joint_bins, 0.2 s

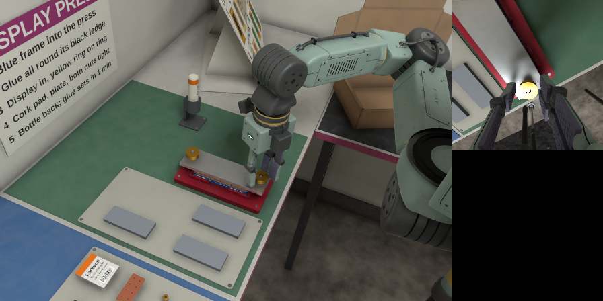R joints 67 98 -69 140 112 -98 -90, 514 23 63, 0 0 -100, -25 -97 0, 38. Torso joints 574. Base. Camera 222 516 661, 45 -57 -69, -75 -66 6

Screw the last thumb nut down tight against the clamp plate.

128 129 128 128 128 128 47 80 128 128 128 128
